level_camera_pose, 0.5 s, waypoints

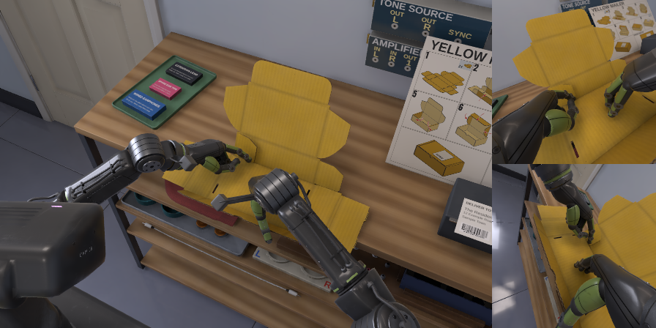R -15 901 617, 2 100 -5, -17 6 98, 96, tips 14 -21 118, 21 105 125, 4 106 126, -13 107 122, -28 104 102. L -89 903 727, 43 90 -11, -59 18 -79, 0, tips 32 -78 94, 29 -107 122, 5 -40 64, -10 -38 59, -22 -37 54. Base. Camera 1704, -4 76 65, 100 6 0
R496725404502600495483506598096t500500500i500500500m500500500r500500500l500500500 L478726432543590489441518421000t500500500i500500500m500500500r500500500l500500500 B500500500

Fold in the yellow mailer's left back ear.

R497728404501600492482508598096t493506502m502506499 L466722428539591486430520431000t501500501i500497499m500500501l500500501
